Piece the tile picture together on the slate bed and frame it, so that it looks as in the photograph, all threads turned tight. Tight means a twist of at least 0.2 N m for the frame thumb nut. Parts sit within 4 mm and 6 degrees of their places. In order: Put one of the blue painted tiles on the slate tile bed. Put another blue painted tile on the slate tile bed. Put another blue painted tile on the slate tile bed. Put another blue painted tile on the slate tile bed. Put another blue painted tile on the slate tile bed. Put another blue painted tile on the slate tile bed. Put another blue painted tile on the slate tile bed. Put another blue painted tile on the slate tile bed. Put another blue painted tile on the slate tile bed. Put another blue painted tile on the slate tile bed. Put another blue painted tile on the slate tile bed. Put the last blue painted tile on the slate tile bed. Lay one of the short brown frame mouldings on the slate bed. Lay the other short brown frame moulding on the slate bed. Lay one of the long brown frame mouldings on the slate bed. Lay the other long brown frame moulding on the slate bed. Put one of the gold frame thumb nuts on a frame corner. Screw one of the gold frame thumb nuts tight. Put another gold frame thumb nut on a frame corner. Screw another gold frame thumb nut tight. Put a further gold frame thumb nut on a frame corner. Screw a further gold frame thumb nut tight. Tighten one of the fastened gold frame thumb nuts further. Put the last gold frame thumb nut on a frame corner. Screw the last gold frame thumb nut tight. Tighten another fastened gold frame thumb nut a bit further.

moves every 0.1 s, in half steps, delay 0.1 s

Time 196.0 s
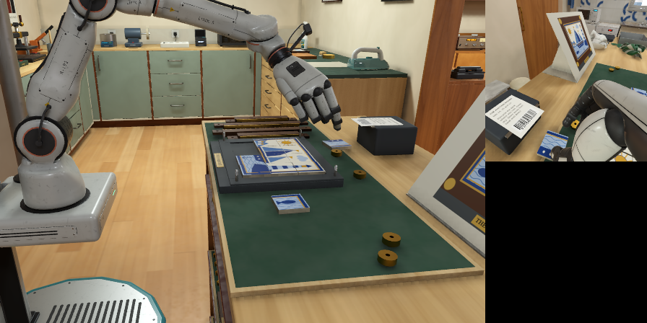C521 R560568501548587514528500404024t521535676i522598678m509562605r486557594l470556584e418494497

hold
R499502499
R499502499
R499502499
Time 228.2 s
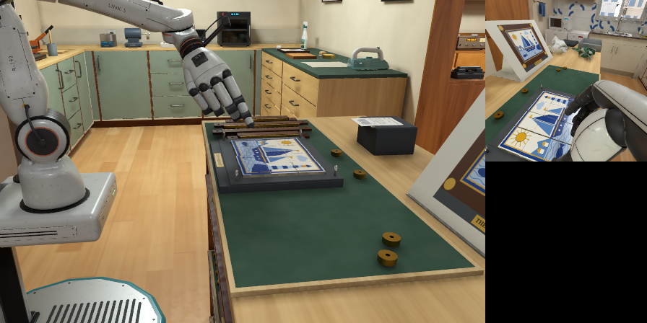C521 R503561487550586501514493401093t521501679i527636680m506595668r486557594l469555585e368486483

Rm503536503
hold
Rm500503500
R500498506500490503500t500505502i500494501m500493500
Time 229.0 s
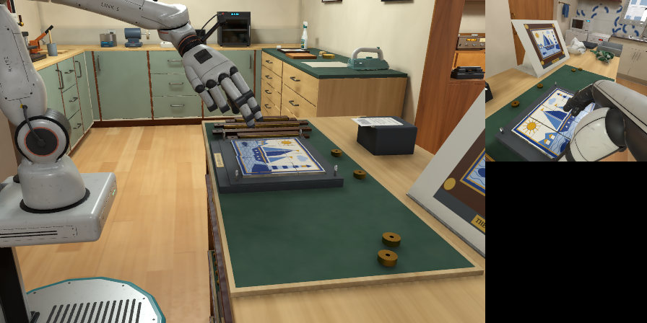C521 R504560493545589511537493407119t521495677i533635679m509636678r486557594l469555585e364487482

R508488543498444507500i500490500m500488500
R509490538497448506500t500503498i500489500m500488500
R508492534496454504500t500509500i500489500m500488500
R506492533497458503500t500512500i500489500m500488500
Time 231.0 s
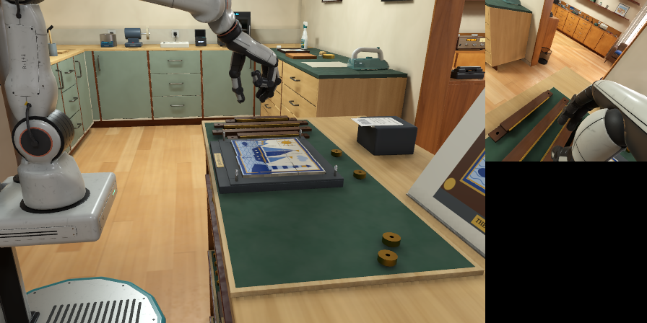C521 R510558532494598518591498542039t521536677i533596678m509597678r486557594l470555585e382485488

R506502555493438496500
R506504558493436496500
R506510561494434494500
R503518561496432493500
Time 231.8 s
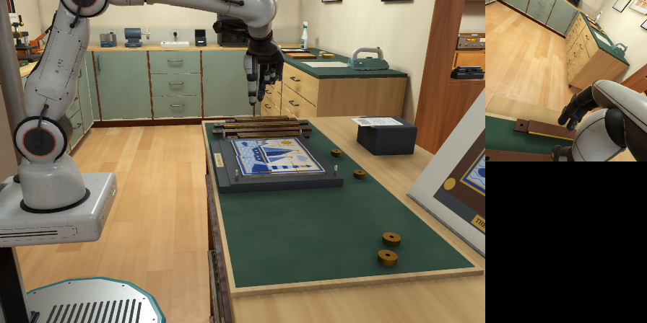C521 R513564556496600501516500599039t521536677i533596678m509597678r486557594l469555585e414492496

R499526537500458494500
R500514520502474496500
R500504508
R500500500
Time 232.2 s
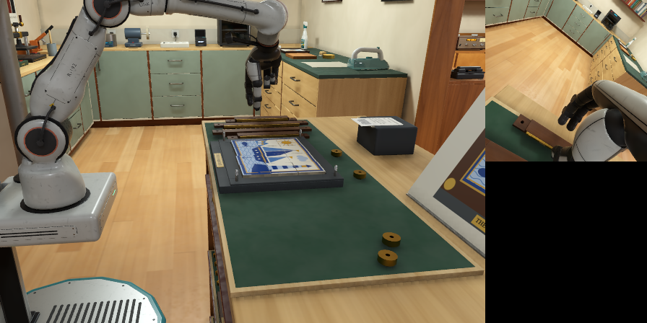C521 R513569563500600499488501599039t521536677i533596678m509597678r486557594l469555585e424498501

hold
hold
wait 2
R496496498
hold
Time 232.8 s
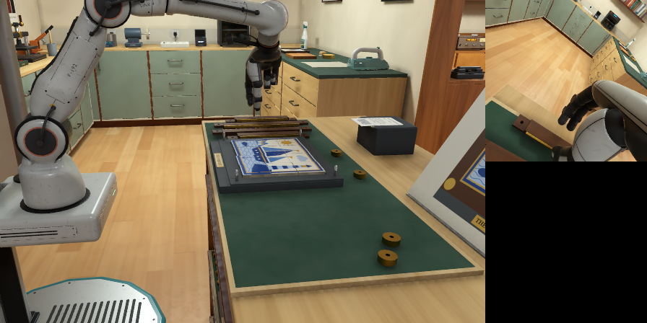C521 R514570563500600500488500599039t521536677i533596678m509597678r486557594l469555585e424498501

hold
hold
R494518497500498500500
R492536497500496500500
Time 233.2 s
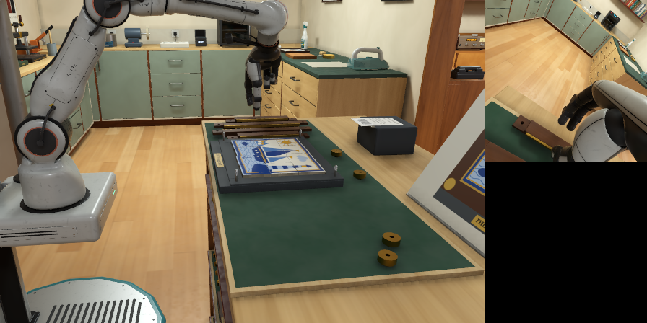C521 R513569563500600500488500599039t521536677i533596678m509597678r486557594l469555585e424498501

R492546497
R494542497
R497530497
R500518497
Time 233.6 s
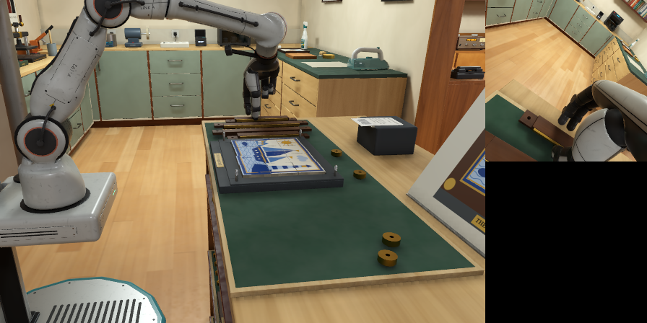C521 R512578563500600500487500599039t521536677i533596678m509597678r486557594l469555585e424498501

R499506499
hold
hold
Rt500504500i500497500m500497500
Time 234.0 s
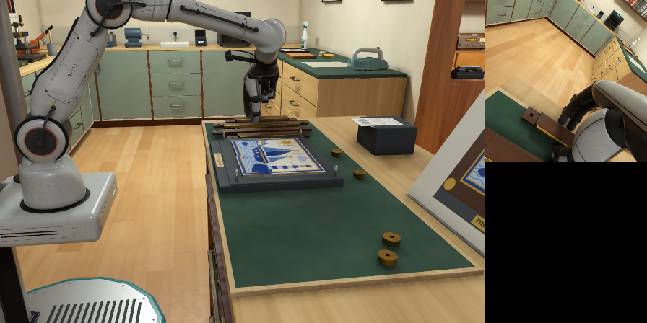C521 R512581563500600500487500599039t521536677i533596678m509597678r486557594l469555585e425498501

Rt500510500i500492500m500492500
Rt500505500i500495500m500496500
Rt500507498i500497499m500497499r500500498l501500498
Rt501517495i499494498m500494497r500500496l501501496
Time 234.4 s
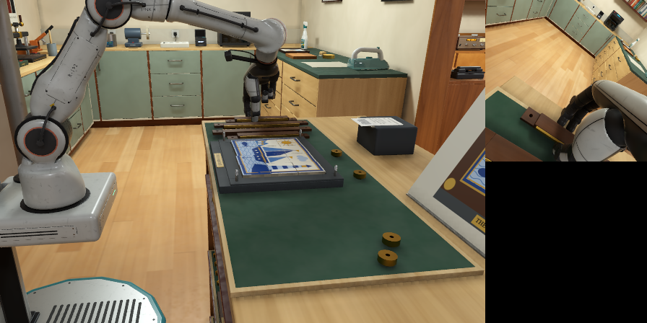C521 R512581563500600500487500599029t521541677i534592678m509592678r486557594l470555585e425498501

Rt503527491i498489496m500489495r500500496
Ri498487496m499488495r500500496l501501496
R499492499t502526492i498486496m499487495r500500496l501501496
R499484499r500500496
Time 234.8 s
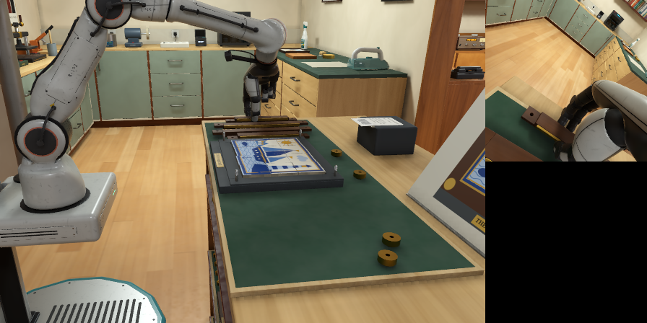C521 R512581563500600500487500599026t522544676i533592678m509592677r486557588l470557579e425498501

R497470497r500501496l500501497
R497456497r500501496l500501497
R499442499
R499440499r499501496l500501497
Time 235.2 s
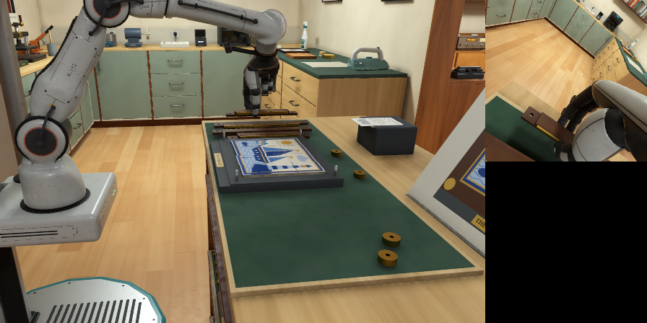C521 R512574563500600500487500599026t521544676i533591678m509592677r486558584l470558576e424498501

R499460499
hold
Rr500502499l500501499
hold
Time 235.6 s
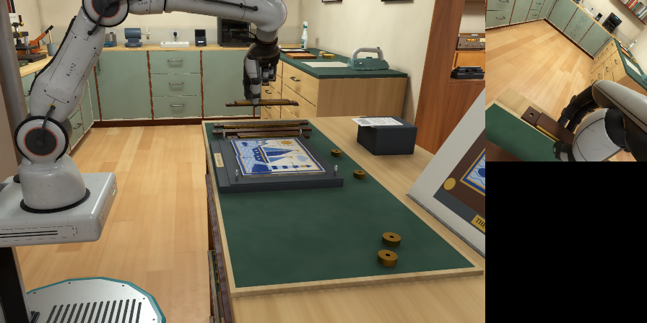C521 R512567563500600500487500599026t521544676i533591678m509592677r486559580l469559573e423497501

R497496494500502500500
R500494477500514500500r499502499
R507492455501530499500
R511486431501548499500
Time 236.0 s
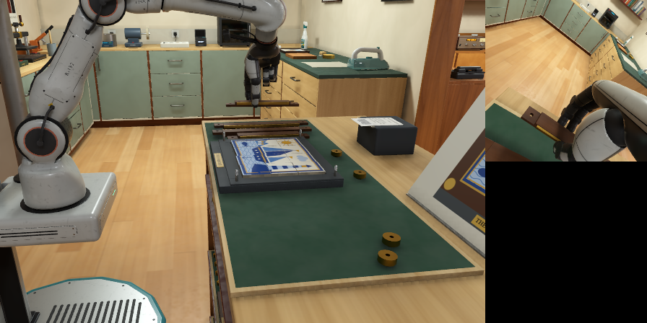C521 R513567559500600500498500600026t521544676i533591678m509592677r485561580l469560573e420495498

R513484413500560500500
R512484405501566499500
R513488404501568499500
R513490404499568499500
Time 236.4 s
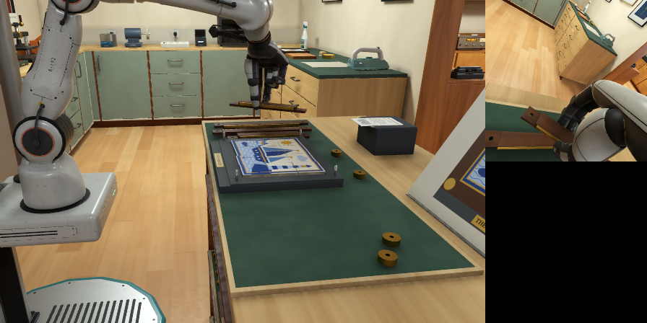C521 R515565542499600501539500592026t521544676i533591678m509592677r485561579l469560572e409490493

R513494407499566499500
R513494410497564497500
R513496413496560498500
R512496422497556500500
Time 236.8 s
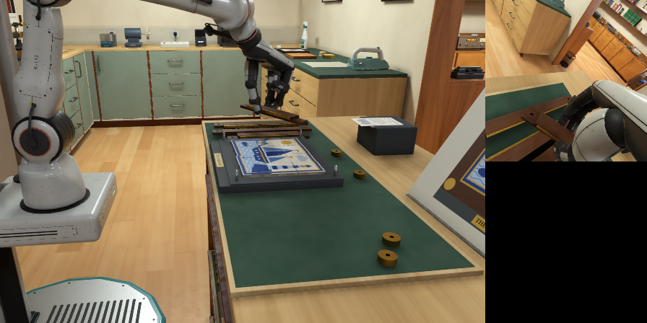C521 R519564520499600501581500558026t521544676i533591678m509592677r485561579l469560572e394486489

R512496425497552497500
R510496427497550497500
R510498432497548500500
R511498434497548500500
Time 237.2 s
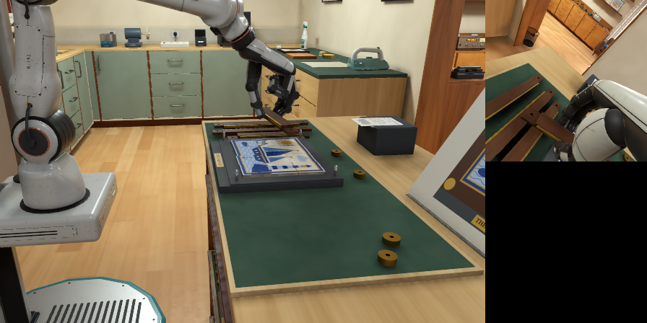C521 R521564506500600502596500528026t521544676i533591678m509592677r485561579l469560572e389486488

R511498434496546498500
R510498432496546498500
R509498434497548500500
R511498431496550501500
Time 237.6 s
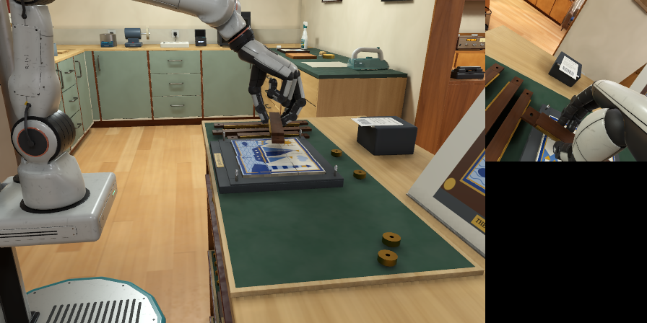C521 R523564492500600501600500493026t521544676i533591678m509592677r485561579l469560572e388485488

R513498427496552501500
R514500420497558500500
R513500415497562500500
R515502408496564501500
